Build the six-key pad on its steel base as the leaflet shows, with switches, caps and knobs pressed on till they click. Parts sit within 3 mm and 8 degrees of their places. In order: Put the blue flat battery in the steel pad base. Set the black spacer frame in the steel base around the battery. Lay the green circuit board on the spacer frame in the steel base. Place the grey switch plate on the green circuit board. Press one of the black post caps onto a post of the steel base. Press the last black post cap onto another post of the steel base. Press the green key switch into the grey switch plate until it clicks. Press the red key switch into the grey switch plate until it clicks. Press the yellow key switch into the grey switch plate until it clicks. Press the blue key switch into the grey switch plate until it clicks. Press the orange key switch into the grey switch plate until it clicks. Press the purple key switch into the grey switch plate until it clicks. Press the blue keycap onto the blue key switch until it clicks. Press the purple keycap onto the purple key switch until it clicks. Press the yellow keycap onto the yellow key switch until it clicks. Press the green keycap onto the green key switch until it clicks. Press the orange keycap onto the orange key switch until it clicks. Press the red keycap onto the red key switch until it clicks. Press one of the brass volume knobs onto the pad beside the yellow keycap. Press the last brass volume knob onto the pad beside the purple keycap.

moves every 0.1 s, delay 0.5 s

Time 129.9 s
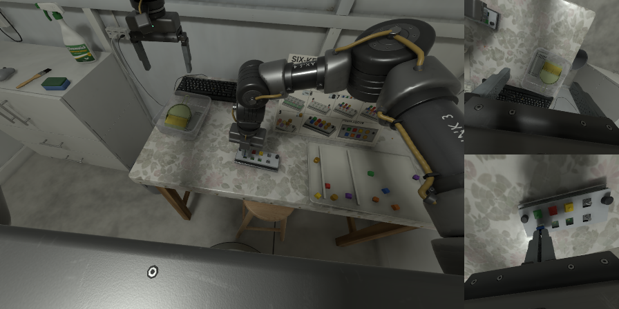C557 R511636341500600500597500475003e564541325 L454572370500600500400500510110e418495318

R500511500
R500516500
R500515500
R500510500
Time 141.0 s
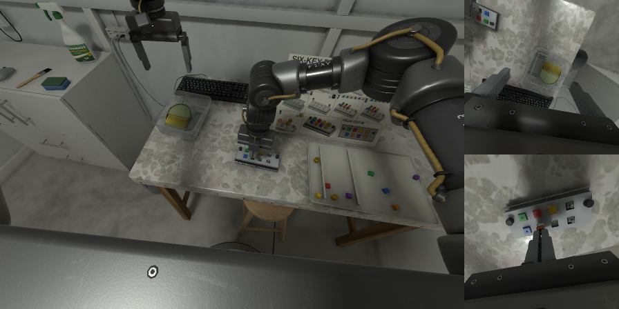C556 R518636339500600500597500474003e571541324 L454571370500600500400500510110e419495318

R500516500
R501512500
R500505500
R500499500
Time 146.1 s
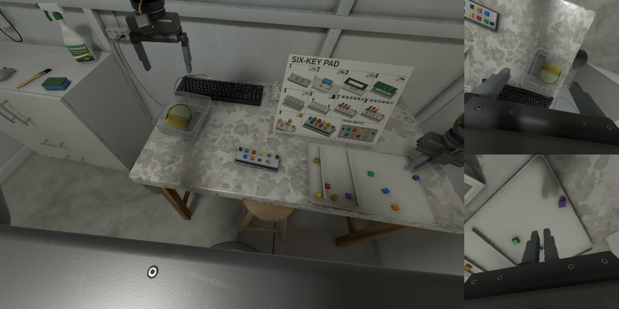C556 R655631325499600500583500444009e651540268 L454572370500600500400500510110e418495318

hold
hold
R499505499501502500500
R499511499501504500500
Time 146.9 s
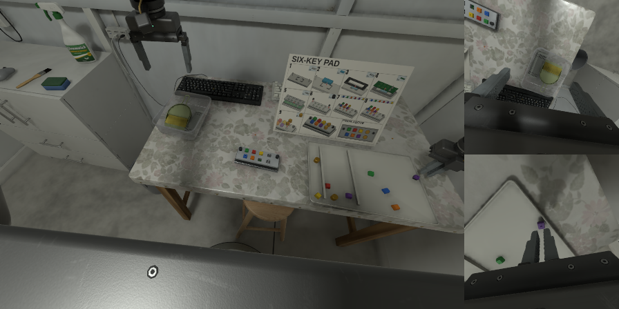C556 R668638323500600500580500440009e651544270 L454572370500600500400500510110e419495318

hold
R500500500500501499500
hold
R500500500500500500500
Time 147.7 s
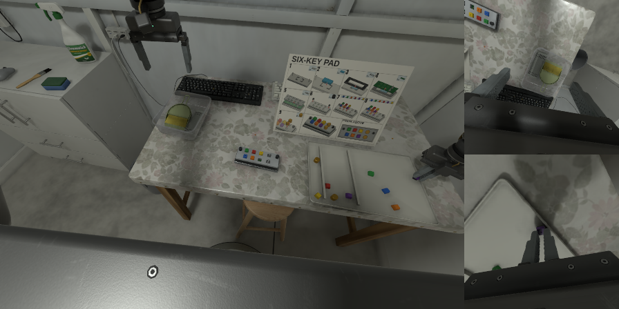C557 R667645323500600500578500437009e651548270 L454572370500600500400500510110e419495318

hold
hold
hold
hold
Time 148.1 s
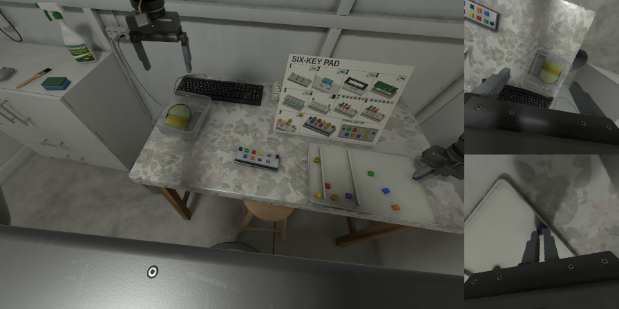C557 R667645323500600500578500437009e651548270 L454572370500600500400500510110e419495318

R500491500
R498481500
R492470500500498500500
R483465501499497500500
R468469503499496500500
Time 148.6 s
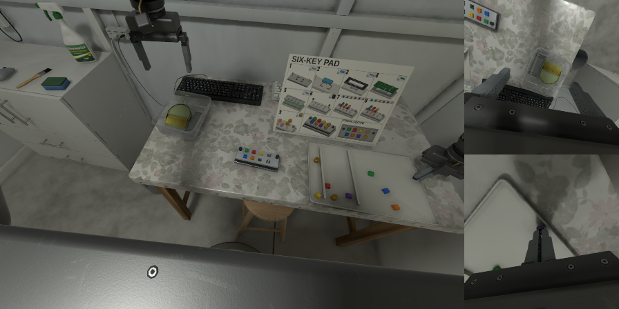C557 R667645323500600500578500437003e651548270 L454572370500600500400500510110e419495318

R454479506500496500500
R446489506500495501500
R444496506500496501500
R443500506499496501500
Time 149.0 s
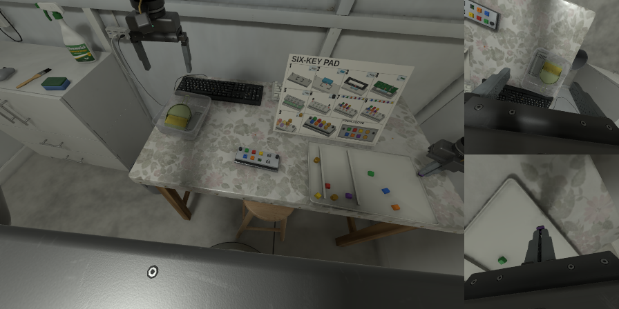C557 R665636323500600501579500439003e651545268 L454572370500600500400500510110e418495318

R443501506499495500500
R443501506500495501500
R442500507500495501500e485491526
R443500506500496501500e480485530
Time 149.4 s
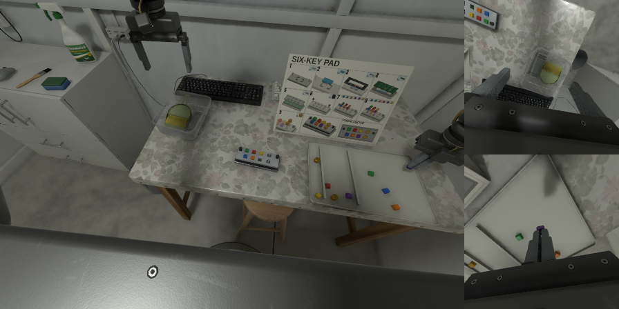C557 R647628325500600501583500444003e652540267 L454572370500600500400500510110e419495318

R443499506500496500500
R443500505500496500500
R443500506500495500500
R444500506500495501500
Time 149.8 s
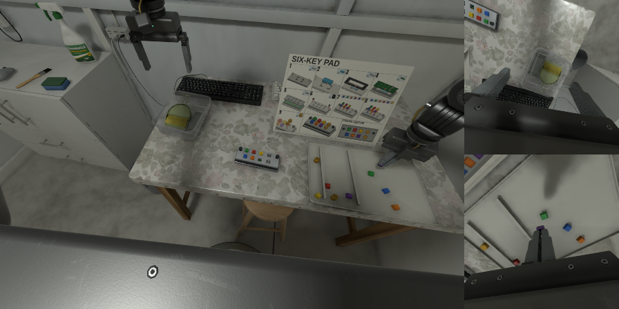C557 R623629327500600500586500449003e648540275 L454572370500600500400500510110e419495318

R443500506500495501500e468497533
R443499506500496501500e464496533
R443500506500496500500
R444500506500496500500
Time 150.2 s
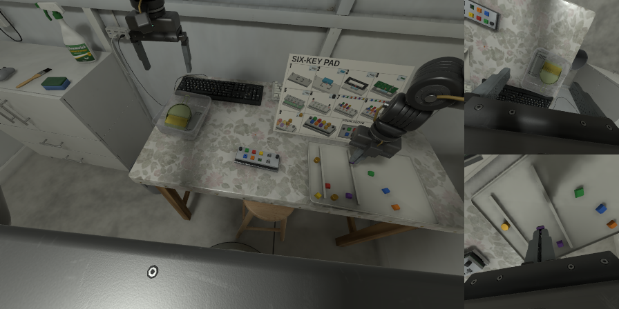C557 R599628330501600500589500454003e639536288 L454571370500600500400500510110e419495318

R444500507500495500500
R444499507500495500500
R444500506500496500500e451499524
R443500506500496501500
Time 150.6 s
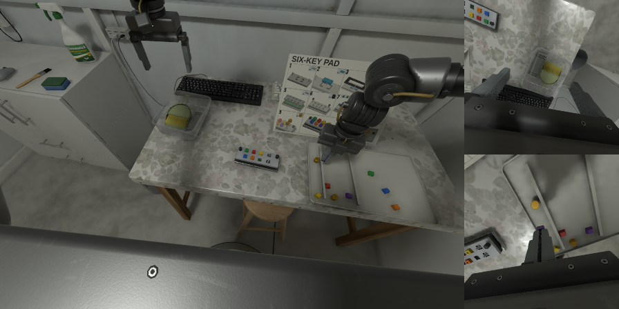C557 R576628332500600500592500460003e625535302 L454572370500600500400500510110e419495318

R444502506500495501500
R450507505500495500500
R458512504500496500500
R472516503
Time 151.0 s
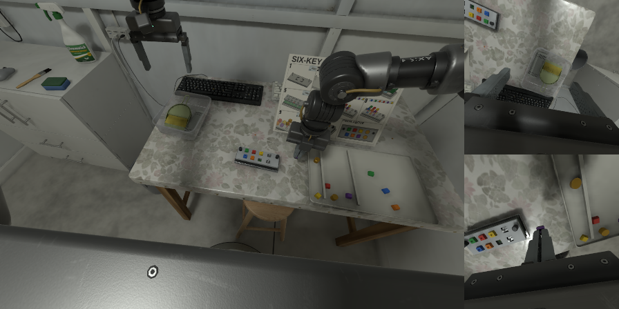C557 R552629335501600500594499467003e607536314 L454572370500600500400500510110e419495318

R487516502501499501500
R497511500
R500504500
hold
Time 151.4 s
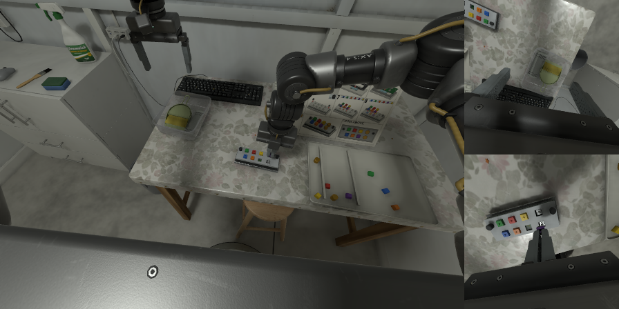C557 R530631337500600499596499473003e586537322 L454572370500600500400500510110e419495318

hold
R500502500500499499500
R500505500
R500507500
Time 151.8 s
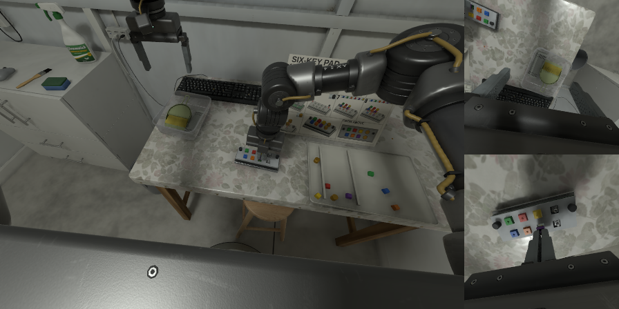C557 R525636338500600500597500474003e579542324 L454572370500600500400500510110e418495318

R500509500
R500512500
R500515500
R500514500
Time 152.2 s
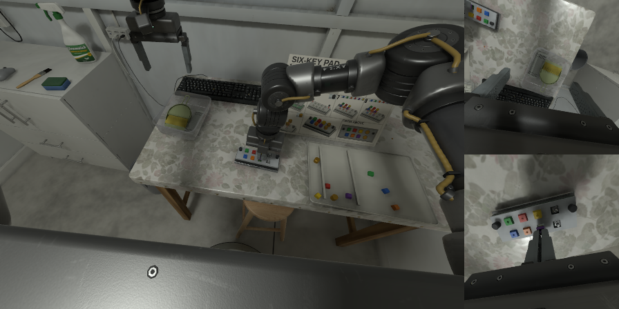C557 R525637338500600500597500475003e578542324 L454572370500600500400500510110e419495318

R500510500
R500505500
R500500500
R500498500
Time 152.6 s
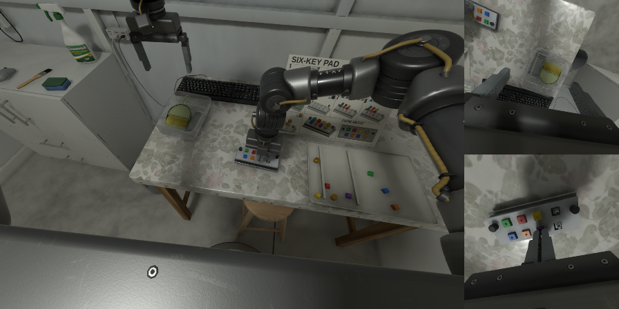C556 R525640338501600501597500475003e578545324 L454572371500600500400500510110e419495319

hold
hold
hold
R500499499500500500522
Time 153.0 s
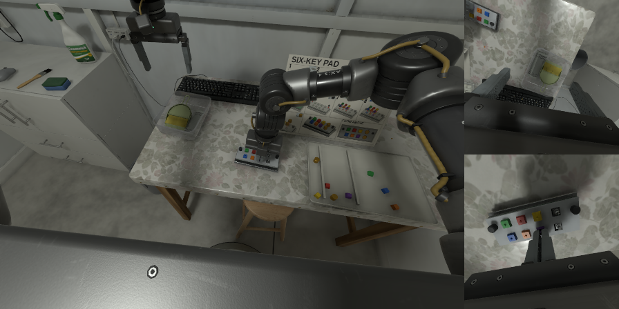C556 R525640338501600501597500475003e577545324 L454572371500600500400500510110e419495319

hold
hold
R500499500
hold
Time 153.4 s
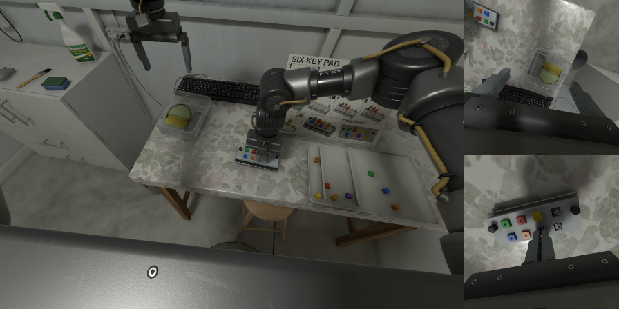C557 R525640338500600500597500475003e578545324 L454572370500600500400500510110e419495318

hold
hold
hold
R500487500e500487499
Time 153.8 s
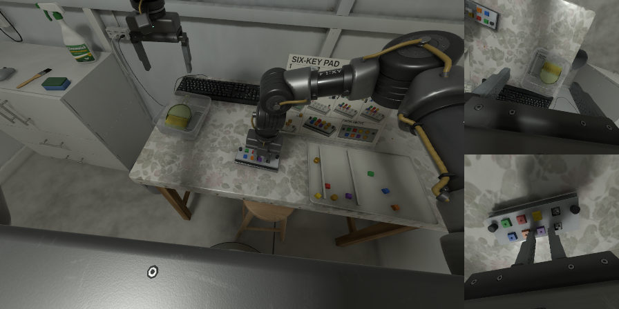C557 R525639338500600500597500475025e578545324 L454572370500600500400500510110e419495318

R501476499
R508478498500499500500
R518488495500498500500
R531494493500496501500
R540497491500495501500
R548499488500494500500
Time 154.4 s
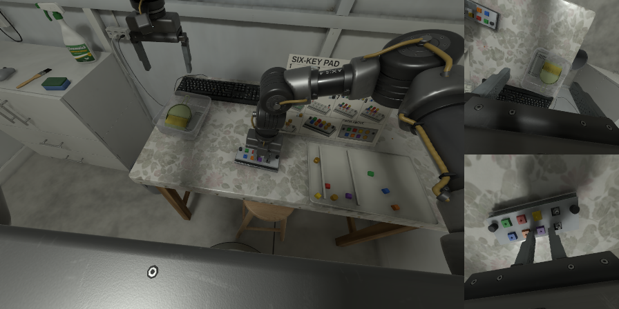C557 R525638338500600500597500475025e578543324 L454572370500600500400500510110e419495318

R551500486500493499500
R552500486500493500500e548495479
R552500487499494500500
R553500487499494500500
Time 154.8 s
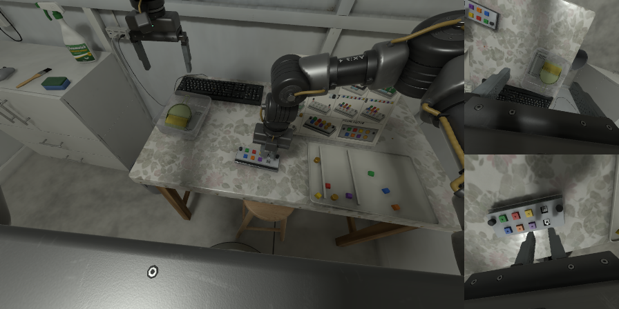C557 R532631336500600500598500478025e586537322 L454571370500600500400500510110e419495318

R553500487500494500500
R554500486500493500500
R553500486500493499500
R552500487500494499500e538498464
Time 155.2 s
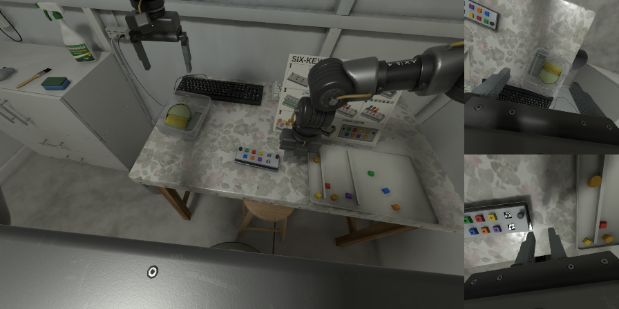C557 R552631331500600501599500487025e605536315 L454571370500600500400500510110e419495318

R552500487500494500500e536498461
R552500487500493500500
R553500487500493500500
R552500487500494499500
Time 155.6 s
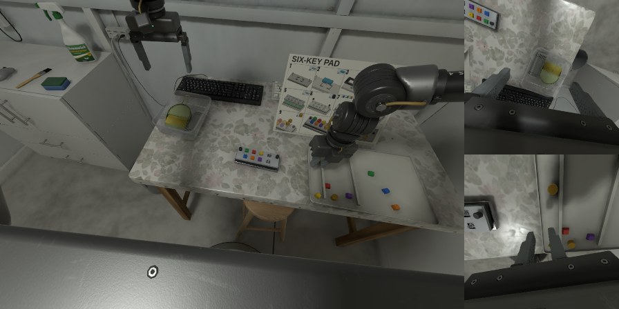C557 R574631326499600500600501496025e625536302 L454572370500600500400500510110e419495318

R553500486500494499500
R552501486500493499500
R551503487499493500500e518504463
R546509489500494500500e512504471
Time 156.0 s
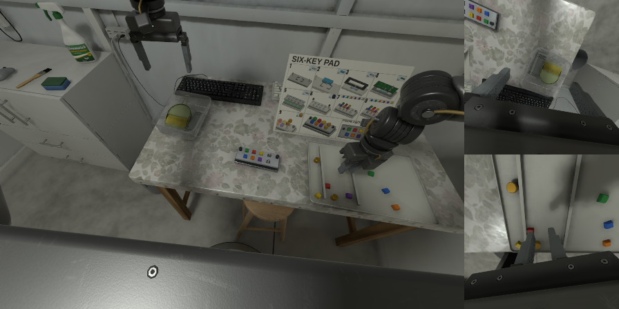C557 R596631320499600500600501506025e640536286 L454572370500600500400500510110e419495318

R538515491500495500500e508508480
R525518494500496499500
R512516497500497499500
R504510499
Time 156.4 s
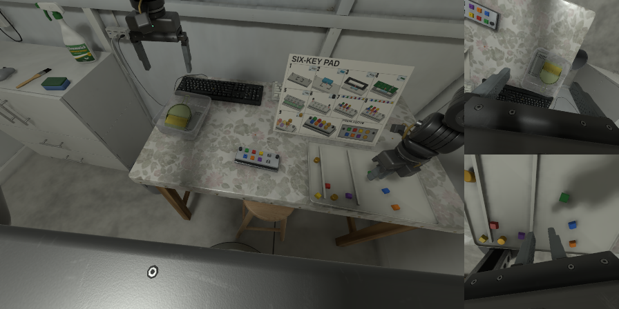C557 R618631315500600500599500515025e650539269 L454572370500600500400500510110e419495318

hold
hold
hold
R499508500
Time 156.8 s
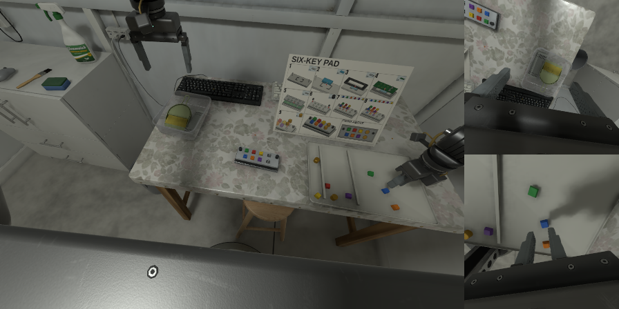C556 R634636311499600500597501523025e654542260 L454572370500600500400500510110e418495319

R499515501e500510503
R499520501e501514502
R500519500e500510503
R500515500
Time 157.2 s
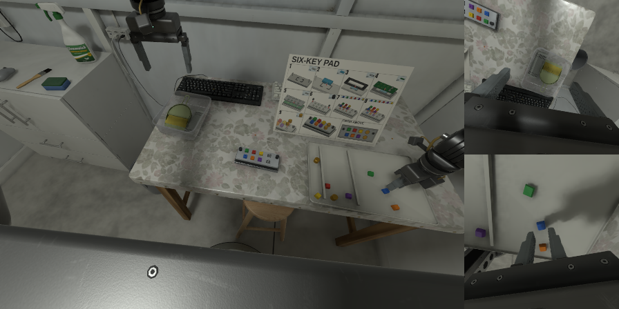C557 R635639311500600500597500524025e654543260 L454572370500600500400500510110e419495318

R500509500
hold
hold
hold
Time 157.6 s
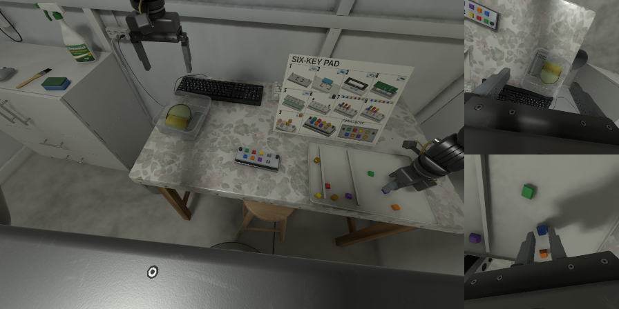C557 R634645311500600500597500524025e654546261 L454571370500600500400500510110e419495318

R500500500500500500475
hold
hold
hold
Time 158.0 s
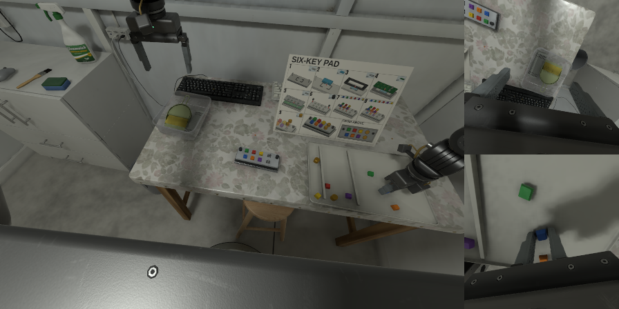C557 R635649311500600500597500524025e654548263 L454572370500600500400500510110e418495318

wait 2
R500491500
R499481500500499500500
R493471501500496500500
R485466503500492500500
R471469508500489500500
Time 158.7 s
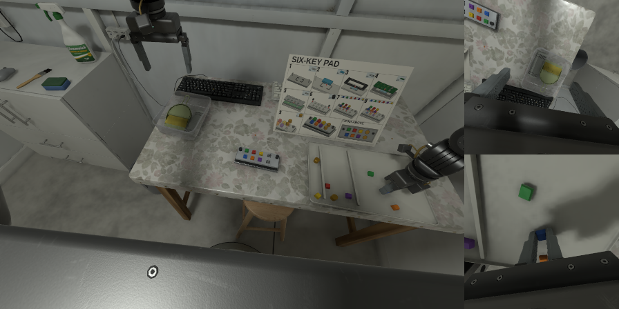C557 R635649311500600500597500524017e654548263 L454572370500600500400500510110e418495318

R458478511499488500500
R450488513499488500500e485488534
R447496514500488500500e480489540
R447499514500487500500e478494541
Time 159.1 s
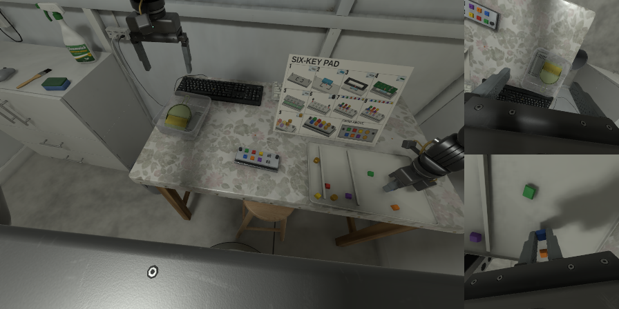C557 R633642311500600500596500526017e654546261 L454572370500600500400500510110e418495318

R447500514500487501500e475496541
R448501513500488501500
R447500513500488500500
R447499514500488500500
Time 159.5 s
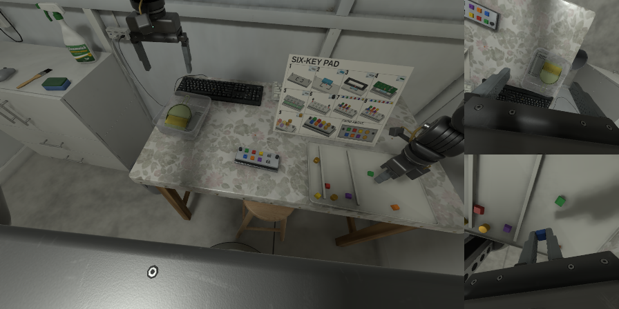C556 R618632315500600500591500542017e650540270 L454572370500600500400500510110e419495318

R447500514500487500500
R447500514500488501500e461497535
R447500513500488501500
R447499514500488500500
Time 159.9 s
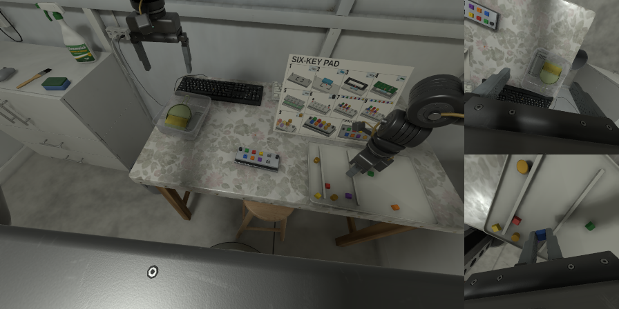C557 R596632321500600500582500557017e640538287 L454572370500600500400500510110e418495318

R447500513500487500500
R447500514500487500500
R447500514500487501500
R448499513500488501500e450499519
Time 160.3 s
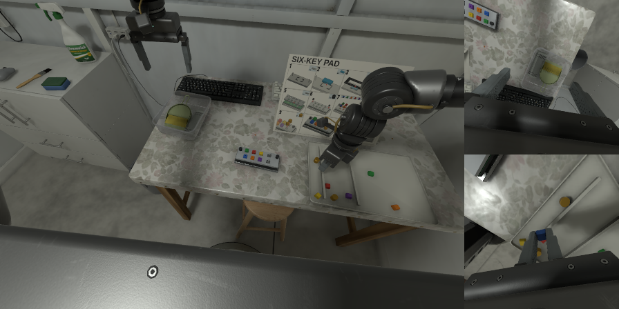C557 R574632326500600500570500571017e624538303 L454572370500600500400500510110e419495318

R448500513501488500500e450498516
R448500514501488500500e448499513
R448501513500488500500
R452502513500489500500
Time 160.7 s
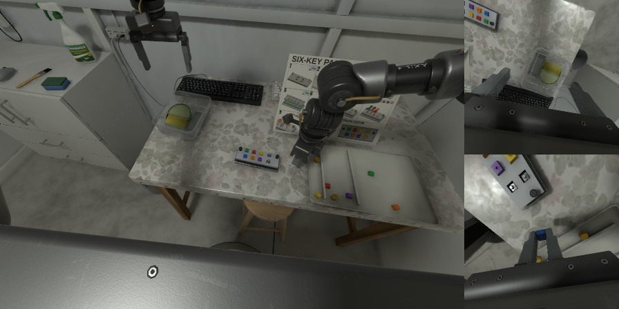C557 R552632332500600500556500583017e604538315 L454571370500600500400500510110e419495318

R458506510501490501500
R472509507501492501500
R484511504501495500500
R494508502500498500500
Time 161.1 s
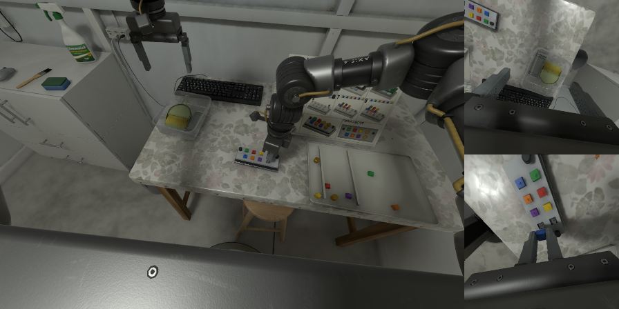C557 R530632338500600500541500591017e583538322 L454572370500600500400500510110e419495318

hold
R500500500
hold
hold
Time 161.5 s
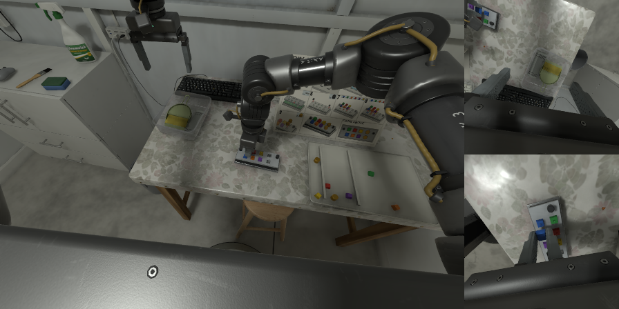C557 R513634342500600500527500596017e566540324 L454572370500600500400500510110e419495318

R500502500
R500505499
R500507499
R500507500
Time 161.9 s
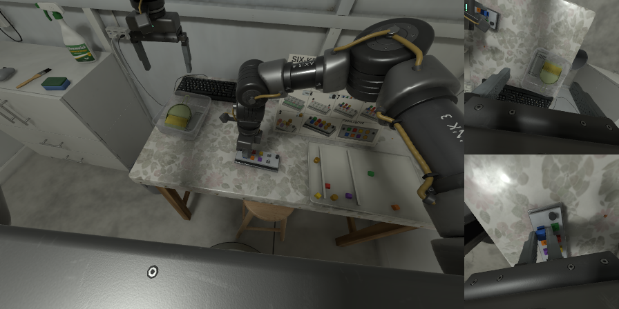C557 R511637342500600500526500597017e563541325 L454572370500600500400500510110e419495318

R500511500
R500515500
R500515499
hold
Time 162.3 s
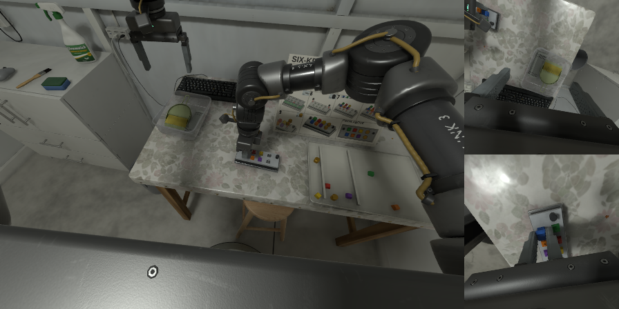C557 R511638342500600500526500597017e563542325 L454572370500600500400500510110e419495318

R500507500
R500501500
R500500500
hold
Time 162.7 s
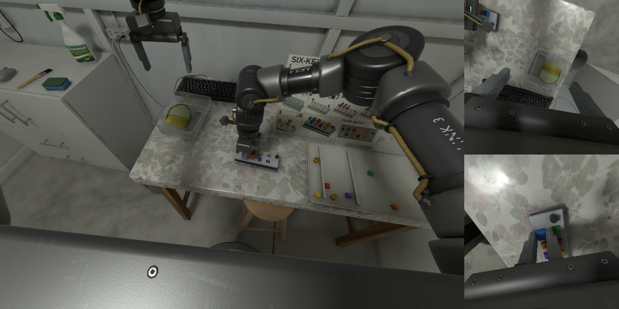C556 R511640343500600501526499597017e563544326 L454571371500600500400500510110e419495319

hold
R500500499500500500510
R500500500500500500503
R500500500
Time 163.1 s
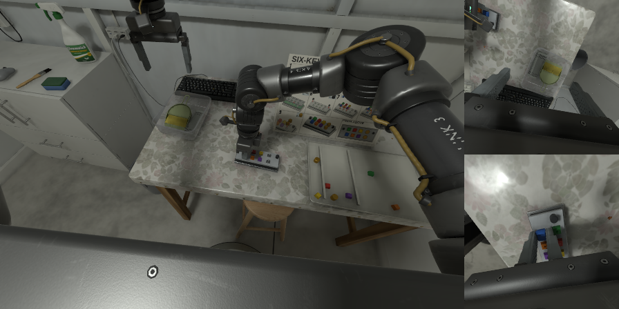C557 R511640342500600500526500597017e563543325 L454572370500600500400500510110e419495318

hold
hold
hold
hold
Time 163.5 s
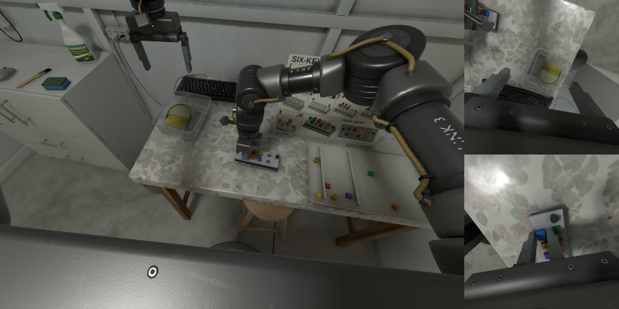C557 R511640342500600500526500597026e563544325 L454572370500600500400500510110e419495318

R500487500500500500505
R501475499
R509476496
R518487492
R531494488
R541497484
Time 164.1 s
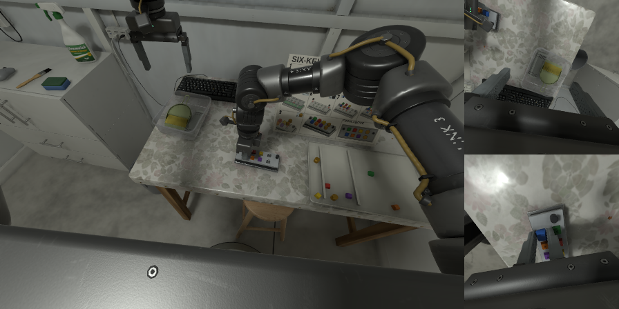C557 R511640342500600500526500597020e563544325 L454572370500600500400500510110e419495318

R549499480500501500500
R551500478e551495489
R553500478500501500500e550496486
R552500478499501500500e550497483
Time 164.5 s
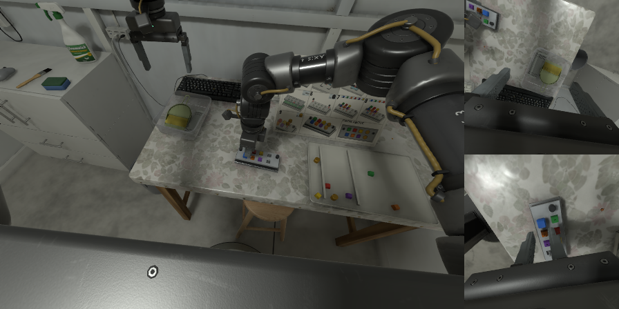C556 R515632341500600500526500597025e568538324 L454572371500600500400500510110e419495319

R552500478499501500500e551497479
R552500478
R553500478500501500500
R553500478
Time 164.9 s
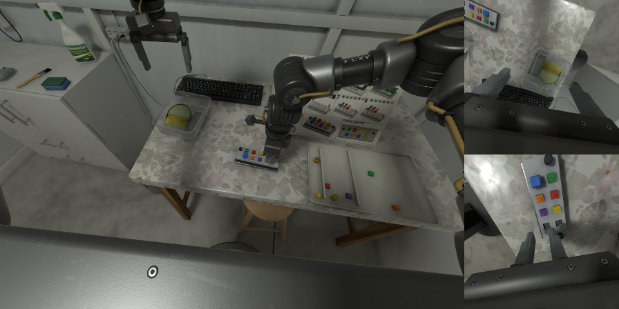C557 R534631333500600501526499596025e587536321 L454572370500600500400500510110e419495318

R552500478
R552500478499501499500
R552501479e542501459
R551503479e540502456
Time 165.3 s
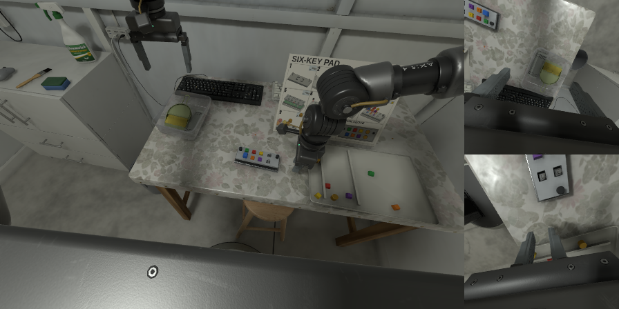C557 R556631324500600500527500596025e609535312 L454572370500600500400500510110e419495318

R546508481500501500500e535507457
R539514483
R526518489
R513517495
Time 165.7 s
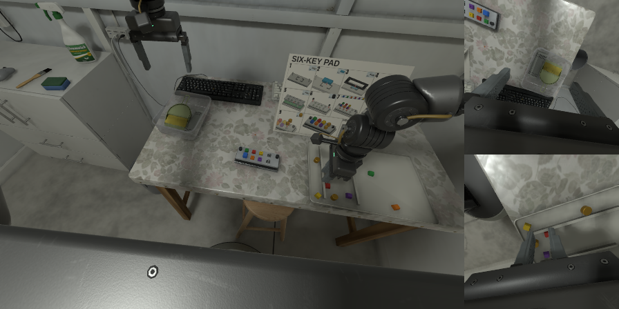C557 R578631315500600500529500596025e630536298 L454571370500600500400500510110e419495318

R504510499
R500504500
R500500500500501500500
R500500500
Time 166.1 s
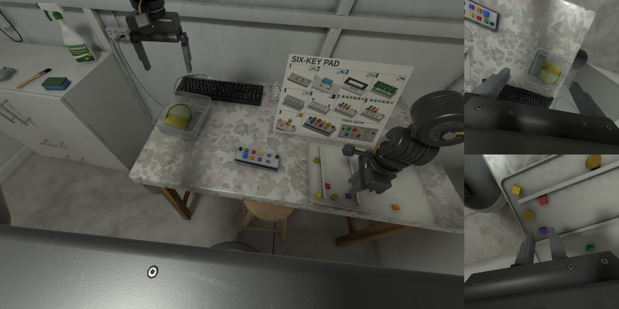C556 R597634307499600500530500595025e644539281 L454572370500600500400500510110e418495319

R500501500
R499507501
R499514501
R500519500500501499500
